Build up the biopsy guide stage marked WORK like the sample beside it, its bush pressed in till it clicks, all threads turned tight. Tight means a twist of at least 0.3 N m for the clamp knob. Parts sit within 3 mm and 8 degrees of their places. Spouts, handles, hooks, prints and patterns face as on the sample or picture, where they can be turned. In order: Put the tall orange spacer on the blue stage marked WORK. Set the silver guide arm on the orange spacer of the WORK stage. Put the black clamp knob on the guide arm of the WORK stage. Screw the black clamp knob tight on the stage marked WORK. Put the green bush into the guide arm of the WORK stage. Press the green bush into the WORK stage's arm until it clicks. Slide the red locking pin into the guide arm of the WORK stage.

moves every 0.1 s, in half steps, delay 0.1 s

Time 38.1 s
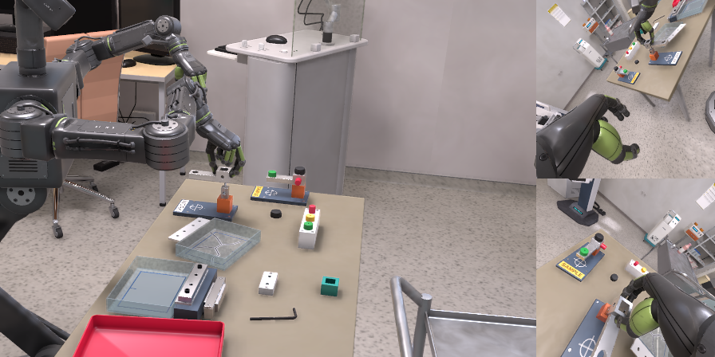C522 R483662657499600502599501483027t515526624i523568625m505568625r490543556l478542551e456621583 L450642758500600500423500563053t515487624i523419625m506419625r490460566l478461559e364620786

hold
hold
R500498498500498500500
R503500496
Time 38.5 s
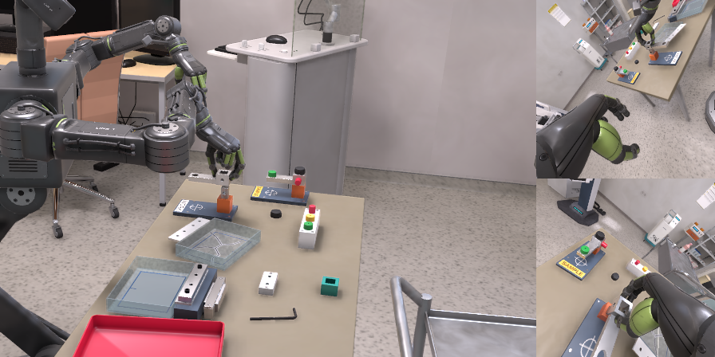C522 R483663657499600502599501483027t515526624i523568625m505568625r490543556l478542551e456621583 L449642758500600500423500563053t515487624i523419625m506419625r490460566l478461559e364620786

R503502496500498500500
R503504496500498500500
R503504496
R500506498
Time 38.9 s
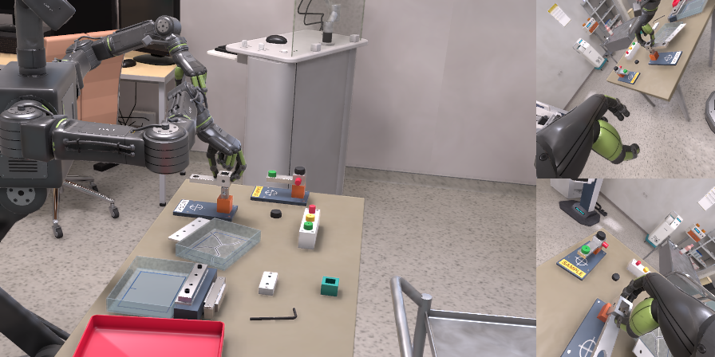C522 R484664656499600502599501485027t515526624i523568625m505568625r490543556l478542551e456622583 L449642758500600500422500563053t515487624i523419625m506419625r490460566l478461559e364620786

R498508498
R498510498t503534487
R498506498
hold
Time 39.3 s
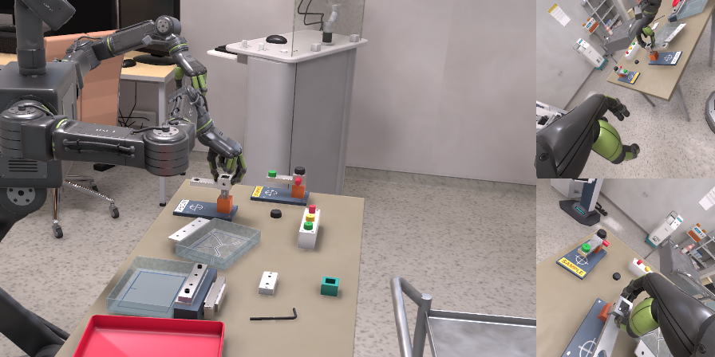C522 R484666656499600502599501485028t515526624i523568625m505568625r490543556l478542551e456623583 L449642758500600500423500563053t515487624i523419625m506419625r490460566l478461559e364620786

hold
hold
R498512498
R498528498
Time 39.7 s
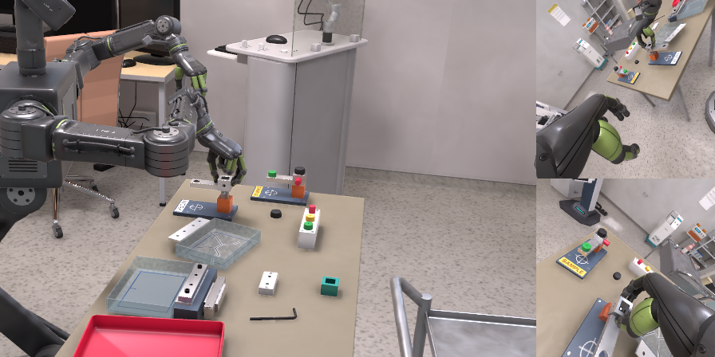C522 R484667656499600502599501485028t514526624i523568625m505569625r490543556l478542551e456624583 L449642758500600500423500563053t515487624i523419625m506419625r490460566l478461559e364620786

R498530498
R498520498
hold
R496502497
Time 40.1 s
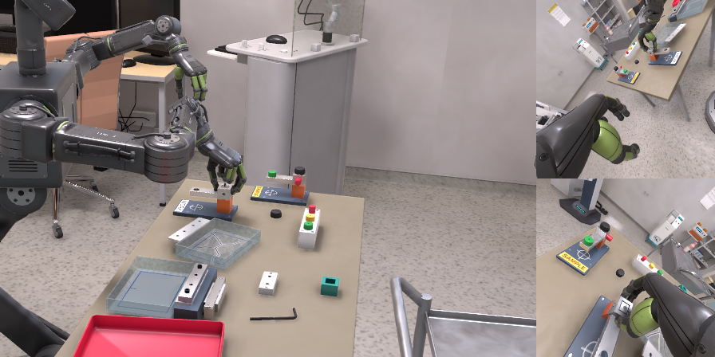C522 R484673656499600502599501485028t514526624i523568625m505568625r490543556l478542551e456627583 L449642758500600500423500563053t515487624i523419625m506419625r490460566l478461559e364620786

hold
R498500498
Rt503526492i499485496m500489497
Rt501509498i500495499m500496499
Rt500499500i500501500m500501500
Rt500497500i499503500m500503500
Rt500496500i499505500m500505500
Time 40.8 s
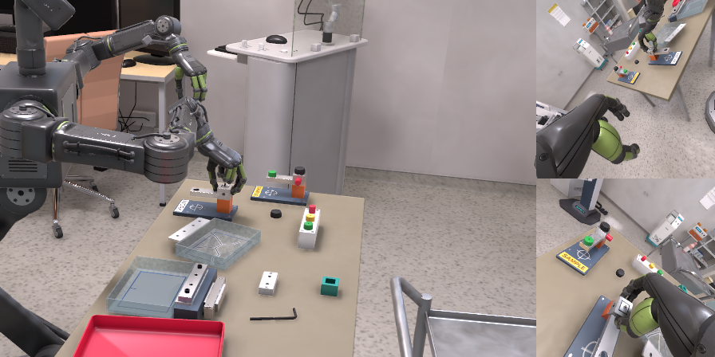C522 R484673656499600502599501485031t514524624i524569626m505570625r490543556l478542551e456627583 L449642758500600500423500563053t515487624i523419625m506419625r490460566l478461559e364620786

Rt500489500i500511500m500512500r500499502l501498502
R498500498t501488500i500508500m501509500r500498506l500499503
Rt501490499m501503500r500499504l501498506
Ri500500499r500499503l500499503
